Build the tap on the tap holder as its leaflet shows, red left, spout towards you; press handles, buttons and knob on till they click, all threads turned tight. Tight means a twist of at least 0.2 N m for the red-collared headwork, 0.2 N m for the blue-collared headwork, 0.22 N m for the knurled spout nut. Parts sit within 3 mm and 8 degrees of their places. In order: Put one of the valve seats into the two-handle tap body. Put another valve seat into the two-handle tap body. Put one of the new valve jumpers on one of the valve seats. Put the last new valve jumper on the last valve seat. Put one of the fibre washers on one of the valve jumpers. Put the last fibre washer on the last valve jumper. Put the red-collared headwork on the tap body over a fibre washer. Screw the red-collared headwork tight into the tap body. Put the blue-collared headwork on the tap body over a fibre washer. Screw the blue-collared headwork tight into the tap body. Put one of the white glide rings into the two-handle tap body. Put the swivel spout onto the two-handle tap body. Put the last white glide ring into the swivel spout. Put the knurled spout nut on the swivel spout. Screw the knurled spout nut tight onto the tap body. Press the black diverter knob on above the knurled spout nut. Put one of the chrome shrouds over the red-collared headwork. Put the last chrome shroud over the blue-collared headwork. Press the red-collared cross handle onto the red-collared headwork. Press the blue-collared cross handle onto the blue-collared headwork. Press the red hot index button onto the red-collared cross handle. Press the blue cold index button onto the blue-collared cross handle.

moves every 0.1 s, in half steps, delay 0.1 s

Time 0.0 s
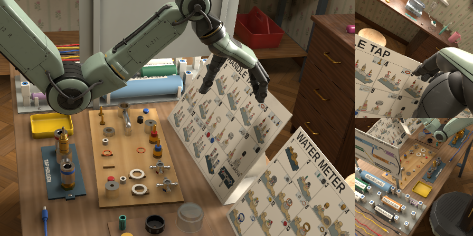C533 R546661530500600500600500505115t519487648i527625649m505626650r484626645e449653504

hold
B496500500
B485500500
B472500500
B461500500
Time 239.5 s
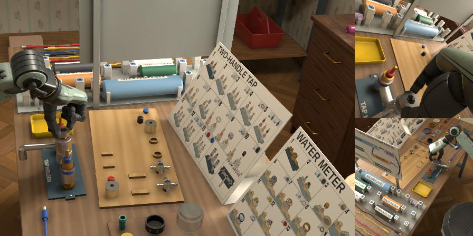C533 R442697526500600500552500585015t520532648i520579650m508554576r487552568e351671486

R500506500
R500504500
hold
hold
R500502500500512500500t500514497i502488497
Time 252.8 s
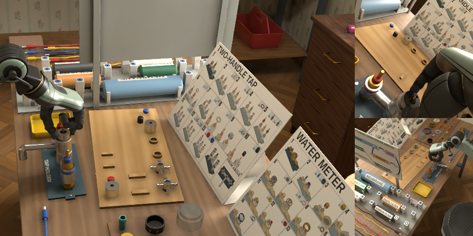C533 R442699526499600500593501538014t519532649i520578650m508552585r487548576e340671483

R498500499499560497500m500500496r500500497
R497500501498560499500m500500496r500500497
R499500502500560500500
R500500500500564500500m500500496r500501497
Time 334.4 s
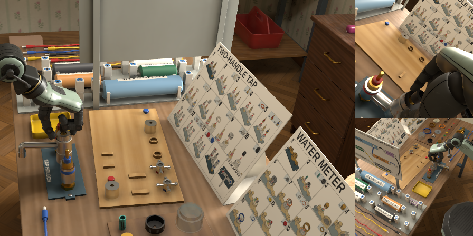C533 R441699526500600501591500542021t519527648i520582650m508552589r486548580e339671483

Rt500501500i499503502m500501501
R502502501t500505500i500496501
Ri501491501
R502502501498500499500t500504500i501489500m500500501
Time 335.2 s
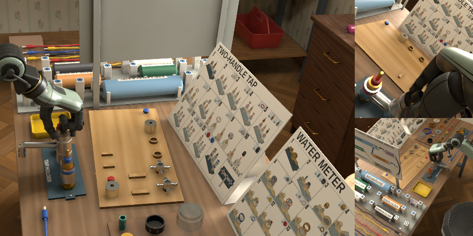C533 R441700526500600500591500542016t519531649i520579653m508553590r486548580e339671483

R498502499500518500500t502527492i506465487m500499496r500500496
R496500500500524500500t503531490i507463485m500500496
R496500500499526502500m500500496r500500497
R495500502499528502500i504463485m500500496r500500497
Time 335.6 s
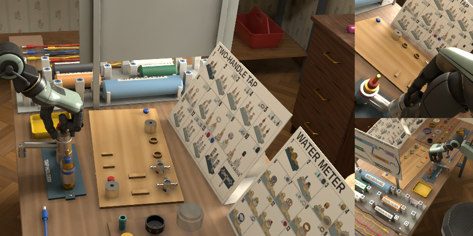C533 R442700526500600500596500528013t517532648i522576653m508552585r487548576e339671482

R496500500500528500500t507529491m500500496r500500497
R496500498500526500500t510529491m500500496r500501497
R497500497500522500500t512529491m500500496r500501497
R497500497499514502500t514529491m500500496r500501497
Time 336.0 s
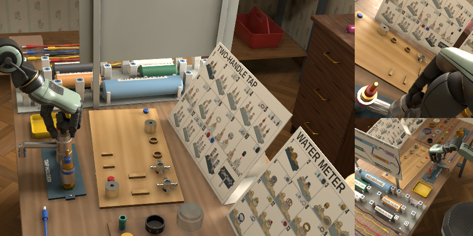C533 R442700527500600500599500511013t512532648i521575653m508553581r487549573e340671481

Ri506463485r500501497
Rt515529491m500501497r500501497
hold
Rt516534488i506459482m500501499r500502499
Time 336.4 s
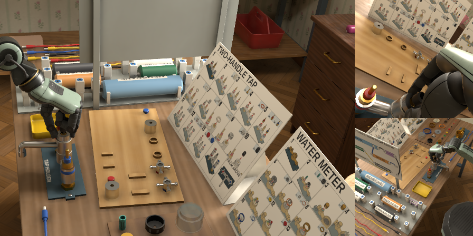C533 R442700527500600500600500506013t513532648i522575653m508553577r486550569e341671481

R496500498500506500500t516536486i507457480
R496500498500510500500t516537486i507456480
R496500498499516502500t517536487
R496498498499520502500
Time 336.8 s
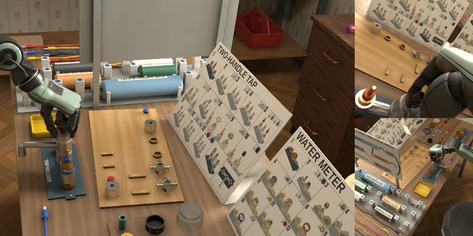C533 R442700527500600501600500501013t513532648i522575653m508554576r486552568e341671481

R496500498497518501500t518536486
R494500498497516501500
R494498498500512500500
Rt519537486i508457480
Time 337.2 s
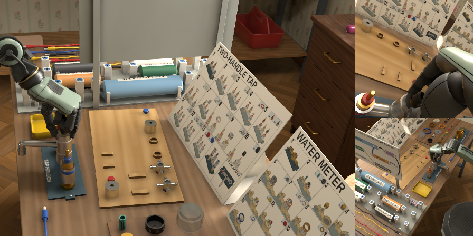C533 R442700527500600500600500491013t513532648i522575653m508554576r486552568e342671482

hold
hold
Rt520537486i508457481
R498498499500500500500
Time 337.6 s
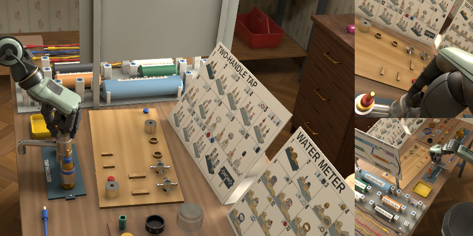C533 R442700527501600500600499490014t514532648i521575653m508554576r486552568e342671482

hold
hold
hold
R500500500500500500500
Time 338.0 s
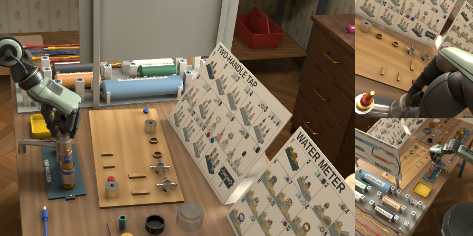C533 R442700527501600501600499492014t518531648i521575653m508554576r486552568e342671482

hold
Rt516538486i508459482
hold
R500500500500500500500
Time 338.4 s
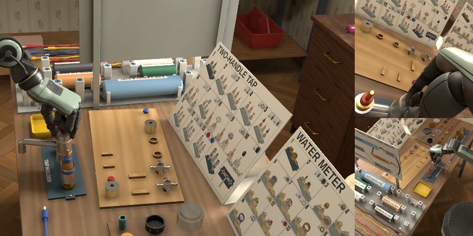C533 R442700527501600501600499493014t519531648i521574653m508554576r486552568e342671481

hold
hold
hold
Rt513532489i507464486
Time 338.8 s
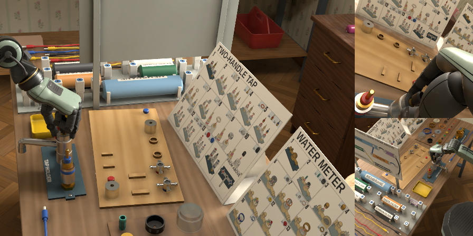C533 R442700526501600501600499494015t520531649i521574653m508554576r486552568e341671481

Rt506514497i502484496
Rt499500500i501500500
Rt500499500i500501500
hold
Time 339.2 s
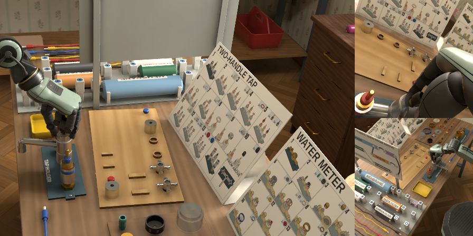C533 R442700527501600501600499494016t520530649i521575653m508554576r486552568e341671481

Rt501500500i500500499
R500500500t501498500i500501500
Rt501495500i499505499m500500502r500499502
Rt501493499i499509497m500497505r500497507
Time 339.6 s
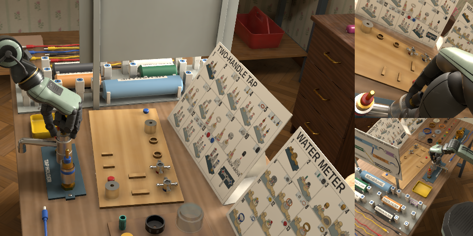C533 R442700527501600501600499493019t519528649i521577652m508554576r486552568e342671481

Rt500492500i499510497m500499509r500497508
Rm500500505r500498508
Rt499499500i499503500m500501507r500499505
Rt500502500m500500506r500500503
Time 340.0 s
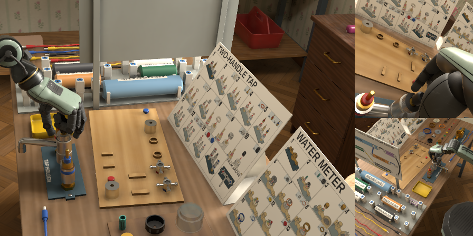C533 R442700527501600501600499493031t520520649i520587650m508552584r487549576e342671481

Rt500503500i500499500m500499504r500500502
Rt500503500m500500503
Rt499503500m500501503
Rt500503500
Rt500503500
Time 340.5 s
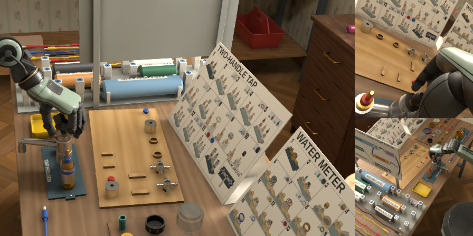C533 R442699527501600501600499493026t519524649i520587650m508552589r487549579e342671481

hold
Rm499501502
Rt500498500i500502500
R497488501499506502500m499501503
R496468500498510504500
R501446498499502502500m501500500
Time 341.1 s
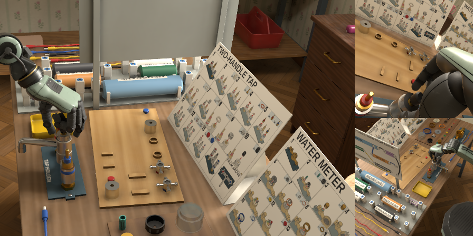C533 R441697527500600500599500490029t519524649i520589650m507553591r487549579e342671482

R507432494500496500500m501499498
R531448476499490502500
R561476458499482502500
R577504449500478500500
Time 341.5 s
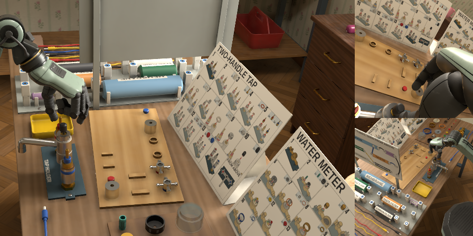C533 R446686523500600500600500495029t519523649i520589650m508552590r487549579e348671486

R578524446500474500500
R577540445500472500500
R573552448501472498500
R564564455499474497500
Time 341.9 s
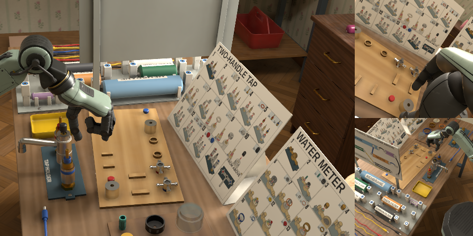C533 R466694510498600500598502519029t519523649i520589650m508552590r487549579e360671488

R555572462499476497500
R540572471501478498500
R525568480501482498500
R515556491499488497500
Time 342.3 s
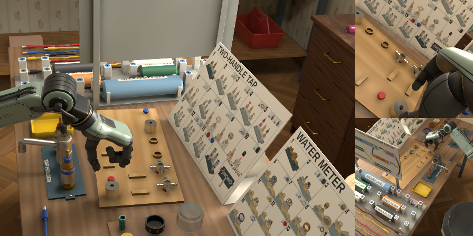C533 R475709503498600500594501535029t519523649i520589650m508552590r487549579e366670486

R505542498499492497500
R500528500
hold
hold
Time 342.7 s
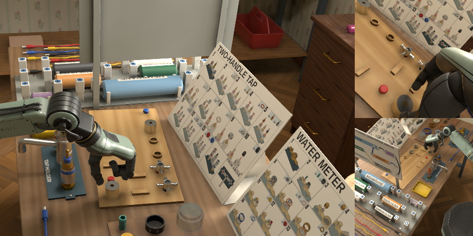C533 R476715503499600500592501539029t519523649i520589650m508552590r487549579e366670486

R500502500
R500512500
R500524500501500498500
R500528500
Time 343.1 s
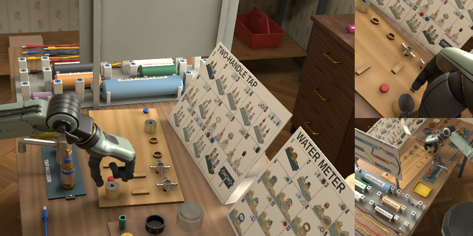C533 R476718503500600500592500539029t519523649i520589650m508552590r487549579e365670486

R500526500t500502500i500499500
R500518500t500505500i500496500
R500512500
R500506500t500504500i500496500
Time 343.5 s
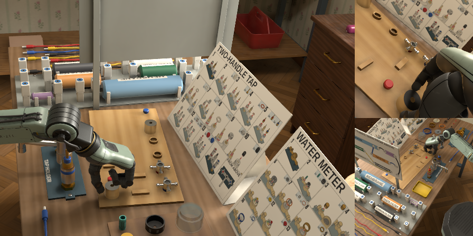C533 R476722503500600500592500538025t520526649i520587650m508552589r487549579e364670486

Rt500504500i500496500
Ri500496500
Rt500504500i500496500
Rt500499500i501496500
Rt500503499i500497499
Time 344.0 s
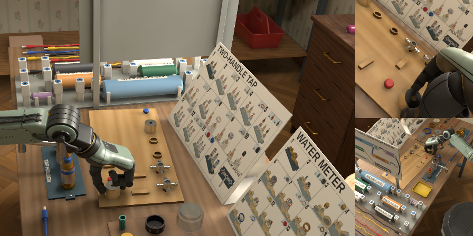C533 R476723503500600500592500538019t520530649i520583650m508552589r487549579e364670486

Rt500509498i501492498m500500497r500500497
Rt501516497i501488497m500499496
R500496500t501515497i502487497r500500496
R500484500t501515497i502486497m500500496r500500497
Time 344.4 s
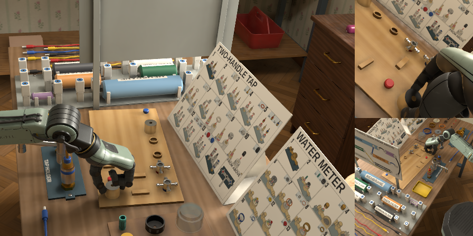C533 R476723503500600500592500538016t520532648i520582650m508552586r487549577e364670486

R499466502m500500496r500500497
R493444506m500500496r500500497
R488430513m500500496r500501497
R478422523
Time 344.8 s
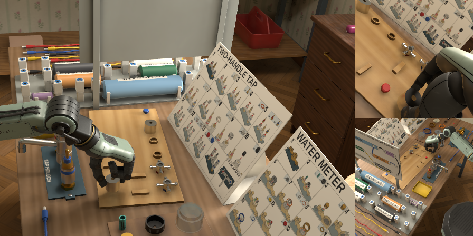C533 R475713503501600500592499538016t520532649i520582650m508551582r487549573e364670486

R466416536m500500496r500501497
R458422545
R450430553m500501497r500501497
R443440559
